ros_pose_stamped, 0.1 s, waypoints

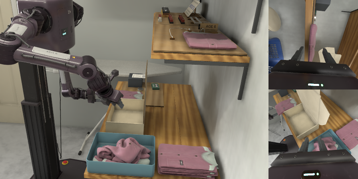R 487 -256 257, 23 60 -77, 93 -36 0, 32. L 228 303 15, 99 13 0, 0 0 100, 67. Base. Camera 776 -1262 798, -19 89 -41, 98 22 2
right_pose: {position: {x: 0.4868, y: -0.2556, z: 0.2571}, orientation: {x: -0.774, y: -0.533, z: -0.283, w: 0.193}}
right_gripper: {position: 0.0316}
left_pose: {position: {x: 0.2277, y: 0.3030, z: 0.0147}, orientation: {x: 0.465, y: 0.532, z: 0.532, w: 0.466}}
left_gripper: {position: 0.0674}
base: {forward: 0.0000, left: 0.0000, turn_left: 0.000}

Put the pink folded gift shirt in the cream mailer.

right_pose: {position: {x: 0.4872, y: -0.2551, z: 0.2570}, orientation: {x: -0.774, y: -0.533, z: -0.282, w: 0.193}}
left_pose: {position: {x: 0.2551, y: 0.3095, z: 0.0160}, orientation: {x: 0.470, y: 0.528, z: 0.528, w: 0.470}}
base: {forward: -0.0004, left: -0.0006, turn_left: 0.000}
